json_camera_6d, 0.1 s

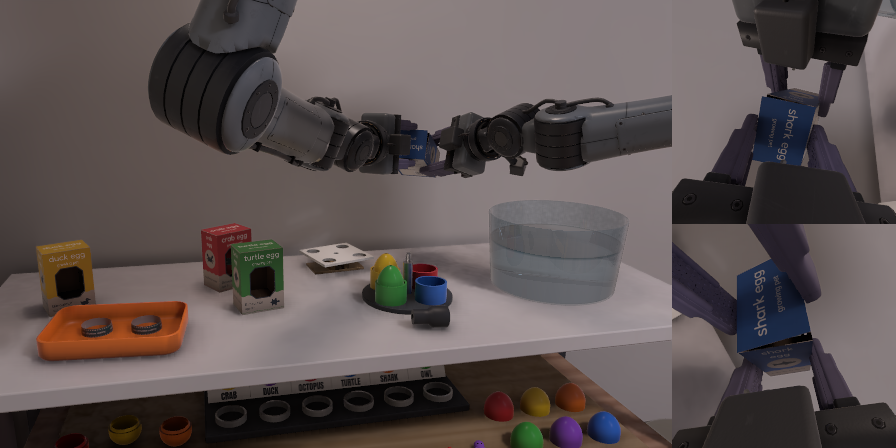R 174 -123 1113, -48 9 87, 19 -96 20, 48. L 123 -138 1069, 54 -9 84, -4 99 14, 53. Base. Camera 371, 0 -97 -25
{"right": {"position": [0.174, -0.123, 1.113], "rotation": [-0.854, -0.262, -0.450, 0.189, -0.961, 0.201], "gripper": 0.048}, "left": {"position": [0.123, -0.138, 1.069], "rotation": [0.844, 0.109, -0.526, -0.042, 0.990, 0.138], "gripper": 0.053}, "base": [0.000, 0.000, 0.000]}

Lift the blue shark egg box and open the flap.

{"right": {"position": [0.175, -0.119, 1.114], "rotation": [-0.834, -0.348, -0.428, 0.230, -0.925, 0.303], "gripper": 0.044}, "left": {"position": [0.122, -0.137, 1.066], "rotation": [0.842, 0.129, -0.524, 0.002, 0.970, 0.243], "gripper": 0.050}, "base": [0.000, 0.000, 0.000]}
